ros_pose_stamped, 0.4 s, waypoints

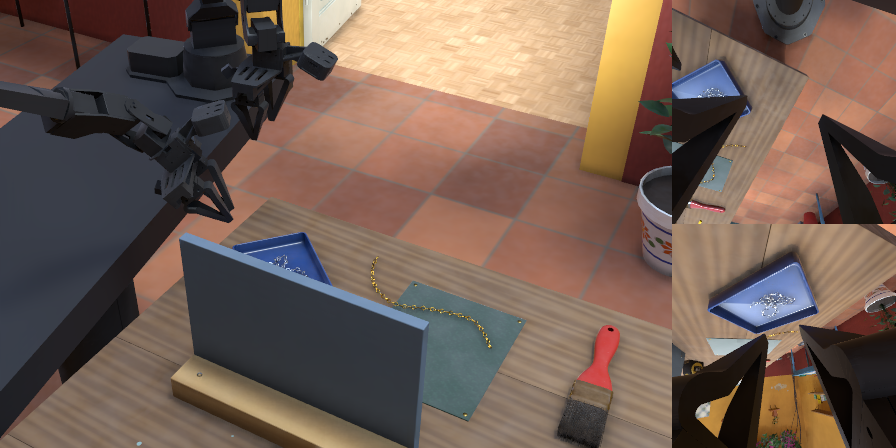R 344 -74 109, 62 21 -76, -37 93 -5, 30. L 342 78 170, -1 -3 -100, 1 100 -3, 66. Camera 838 -1015 850, -26 76 -59, 94 33 0
right_pose: {position: {x: 0.3435, y: -0.0738, z: 0.1087}, orientation: {x: -0.188, y: 0.918, z: 0.042, w: 0.347}}
right_gripper: {position: 0.0298}
left_pose: {position: {x: 0.3416, y: 0.0782, z: 0.1701}, orientation: {x: -0.007, y: -1.000, z: 0.016, w: 0.003}}
left_gripper: {position: 0.0660}

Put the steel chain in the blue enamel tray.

right_pose: {position: {x: 0.3401, y: -0.0753, z: 0.1118}, orientation: {x: -0.188, y: 0.918, z: 0.042, w: 0.347}}
right_gripper: {position: 0.0297}
left_pose: {position: {x: 0.3416, y: 0.0783, z: 0.1701}, orientation: {x: -0.007, y: -1.000, z: 0.015, w: 0.004}}
